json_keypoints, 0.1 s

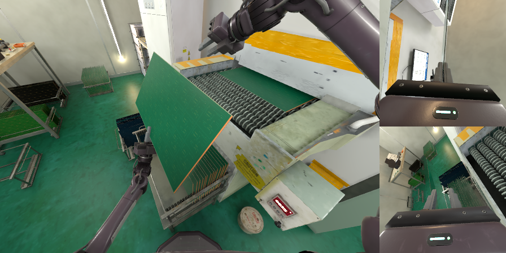R 658 -77 1196, 65 54 -54, 24 -82 -52, 30. L 578 176 876, 64 -21 74, -38 75 54, 1. Base. Head -2 44. Camera 138 -3 1321, 71 -2 -70, -3 -100 0
{"right": {"points": [579.9, -141.0, 1260.1, 651.9, -56.1, 1208.8, 664.0, -96.9, 1182.6]}, "left": {"points": [501.5, 201.2, 787.5, 573.9, 183.7, 882.2, 582.1, 167.7, 870.6]}, "base": [0.0, 0.0, 0.000], "head": [-0.030, 0.771]}

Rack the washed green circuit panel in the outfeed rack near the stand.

{"right": {"points": [601.0, -103.8, 1252.2, 656.1, -10.6, 1194.7, 672.0, -49.9, 1168.1]}, "left": {"points": [502.3, 200.0, 788.7, 574.2, 183.6, 883.9, 582.0, 168.1, 873.1]}}
